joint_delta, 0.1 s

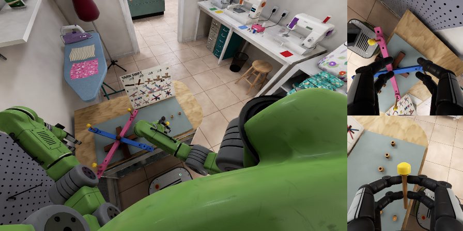R joints -36 -26 64 53 103 124 -31, 428 -117 147, 20 -54 -82, -94 -35 0, 4, tips 18 -11 129, 18 10 129, -18 10 129, -18 -10 130. L joints 24 -4 72 46 117 152 -51, 493 384 286, 0 0 -100, 81 59 0, 50, tips 18 33 146, 18 -33 147, -18 -33 147, -18 33 146. Torso joints 766. Base. Camera 94 -27 887, 47 -21 -86, -42 -91 0

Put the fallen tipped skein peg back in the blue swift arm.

R448471509512459476484496t500504498i500495497m500493496r500508496 L500500500500500500500499t500500500i500500500m500500500r500500500 B500500500
